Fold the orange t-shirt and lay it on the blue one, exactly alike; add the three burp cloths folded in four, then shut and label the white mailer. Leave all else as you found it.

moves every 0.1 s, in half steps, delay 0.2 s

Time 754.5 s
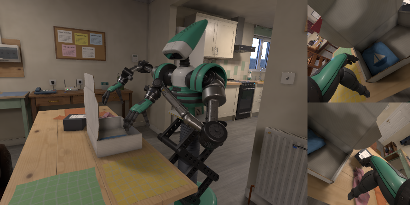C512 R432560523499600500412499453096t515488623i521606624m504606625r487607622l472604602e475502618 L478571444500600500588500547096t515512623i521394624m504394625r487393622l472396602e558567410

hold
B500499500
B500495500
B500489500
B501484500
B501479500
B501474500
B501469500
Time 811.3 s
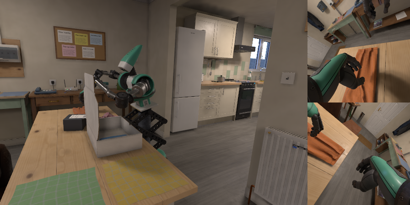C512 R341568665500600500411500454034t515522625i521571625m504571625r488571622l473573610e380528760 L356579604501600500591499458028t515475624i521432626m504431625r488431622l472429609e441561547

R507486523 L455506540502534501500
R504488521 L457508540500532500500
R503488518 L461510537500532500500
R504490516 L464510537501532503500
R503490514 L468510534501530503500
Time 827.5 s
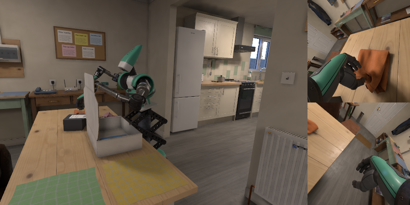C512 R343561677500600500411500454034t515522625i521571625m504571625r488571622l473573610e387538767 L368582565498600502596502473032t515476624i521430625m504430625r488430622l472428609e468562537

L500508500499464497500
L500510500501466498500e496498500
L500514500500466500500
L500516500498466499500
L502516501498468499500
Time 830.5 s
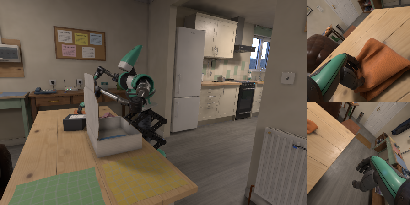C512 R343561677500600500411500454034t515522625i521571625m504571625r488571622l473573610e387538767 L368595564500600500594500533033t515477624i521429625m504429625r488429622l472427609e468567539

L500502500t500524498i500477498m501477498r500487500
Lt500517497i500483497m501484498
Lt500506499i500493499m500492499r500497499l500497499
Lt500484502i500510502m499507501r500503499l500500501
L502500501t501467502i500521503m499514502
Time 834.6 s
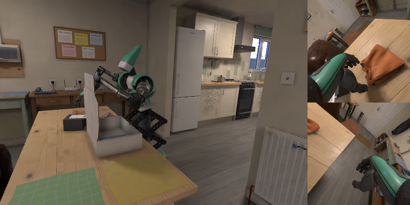C512 R343561677500600500411500454034t515522625i521571625m504571625r488571622l473573610e387538767 L371575561500600500596500527074t515498624i521408625m504409625r488408622l472408608e467560537

L510482483500506500500l499497499
L506488490
hold
hold
L500500500
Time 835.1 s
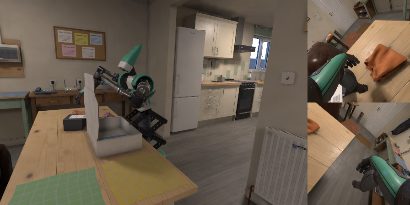C512 R343561677500600500411500454034t515522625i521571625m504571625r488571622l473573610e387538767 L373570556500600499598500522075t515498624i521408625m504409625r488408621l473408608e470557536

L500500500t500497500i500503500m500503500r500503500l500503501
L496502502500498500500t500491500i500508500m500509500r500509500l500509501
L490504505500496500500t500488500i500512500m500512500r500512500l500512501
L486506508500494500500t500488500i500512500m500512500r500512500l500510500
L486508508500494500500t500489500i500512500m500512500r500512500l500510500
L486508508500492500500t500490500i500512500m500512500r500512500l500511500
L485510510500492500500t500491500i500512500m500512500r500512500l500511500
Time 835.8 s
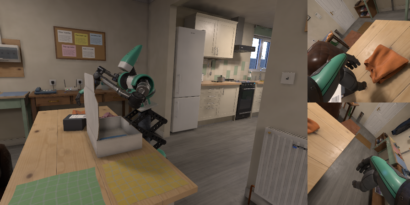C512 R343561677500600500411500454034t515522625i521571625m504571625r488571622l473573610e387538767 L371570556500600500597500524053t515487624i521420625m504420625r488419622l473420609e468558536

L485512510500492500500t500490500i500505500m500505500r500505500l500504500
L485512510500492500500t500491500i500506500m500505500r500505500l500504500
L486512508500492500500t500497499i500504499m500502499r500503500
L486514508500492500500t501486496i500511498m500507499
L486516508502492501500t500498500i500501500m500501500
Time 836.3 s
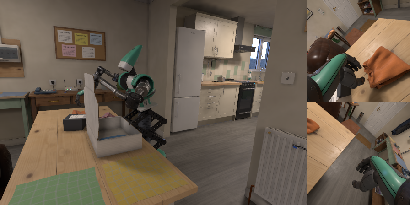C512 R343561677500600500411500454034t515522625i521571625m504571625r488571622l473573610e387538767 L367573559501600500595499532025t515473625i521433626m504433625r488433622l473431610e463560538

L486516508501492503500t501488497i500505498m500502499e489502503
L489518507499490502500t499505502i500496501m500498501
L490518505500490500500
L489518507500492500500m500499501
L489520507500494500500
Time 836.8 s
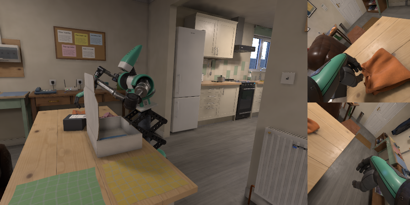C512 R343561677500600500411500454034t515522625i521571625m504571625r488571622l473573610e387538767 L363578561500600500592500539009t516463622i521440624m504437624r488435622l473433610e459561539

L491522504500496500500
L492522505500496500500
L495522504500496500500
L496522502500496500500
L497522501
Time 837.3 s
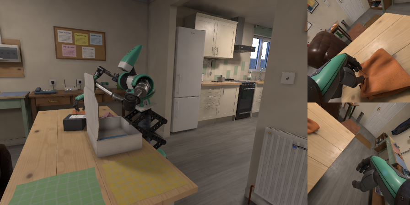C512 R343561677500600500411500454034t515522625i521571625m504571625r488571622l473573610e387538767 L361584562500600501590500545018t515470624i521437625m504436625r488435622l473433610e457564540

L499520502
L502520501
L502518501
L500516500
L500516500
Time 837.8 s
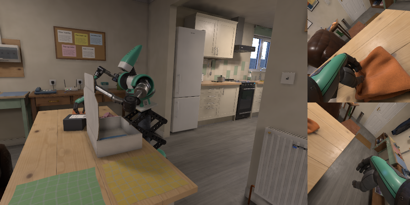C512 R343561677500600500411500454034t515522625i521571625m504571625r488571622l473573610e387538767 L360590563500600501589499546018t515470624i521437625m504436625r488435622l473433610e457566541

L501516498500498500500
L500512500
L500506500
hold
hold
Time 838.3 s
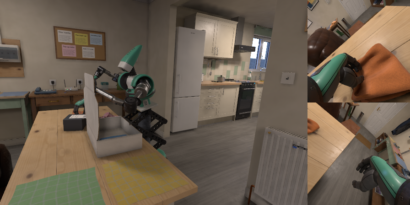C512 R343561677500600500411500454034t515522625i521571625m504571625r488571622l473573610e387538767 L360594563500600500588500547018t515470624i521437625m504436625r488435622l473433610e458568541

hold
Lt500505500i500495500m500495500r500495500l500495500
L502500501t500511500i500489500m500489500r500490500l500490500
Lt500516500i500484500m500485500r500489500l500486500
Lt500518500i500481500m500483500r500487500l500483500
Lt500519500i500477499m500478499r500485501l500484498
Lt501524499i500473498m500473498r500483501l500485496
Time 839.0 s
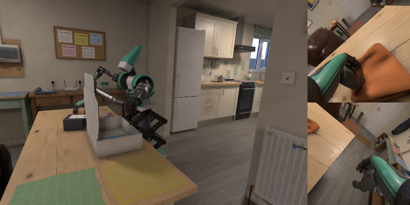C512 R343561677500600500411500454034t515522625i521571625m504571625r488571622l473573610e387538767 L360594563500600500588500547036t515479624i521427625m504427625r488427622l473424610e458568541

Lt501522499i500470495m500470497r500478500l500487495
Lt501524496i500480496m500475496r500483499l500488495
Lt501517495i500498501m500488499
Lt500510496i500507503m500504502
Lt500503498i500508503m500511503
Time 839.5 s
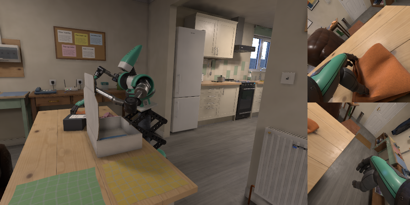C512 R343561677500600500411500454034t515522625i521571625m504571625r488571622l473573610e387538767 L360594563500600500588500547096t515510624i521388622m504389623r488400622l472400605e458568541

Lt499495502
Lt499492503i500502501m500505501
L502498501
Lt500495502
L502500501
